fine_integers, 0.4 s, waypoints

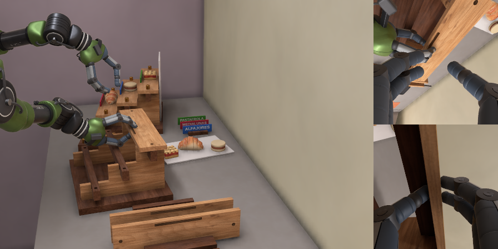R 431 80 179, 99 10 -3, 3 0 100, 8, tips 0 -13 144, 12 13 146, -12 12 146. L 377 146 306, 40 -21 -89, 82 51 25, 30, tips 0 24 145, 12 -23 147, -12 -23 147. Base. Camera 308 -1334 753, 19 91 -37, 98 -21 0
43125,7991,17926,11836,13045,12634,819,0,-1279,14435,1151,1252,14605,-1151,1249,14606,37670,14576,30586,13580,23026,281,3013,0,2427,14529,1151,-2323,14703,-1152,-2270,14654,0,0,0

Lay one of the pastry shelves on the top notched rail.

43173,8032,17549,11754,12962,12716,0,0,473,13650,1151,-492,13741,-1152,-500,13740,37625,14563,30603,13585,23031,289,3042,0,2403,14523,1151,-2335,14698,-1152,-2284,14645,-6,12,-1
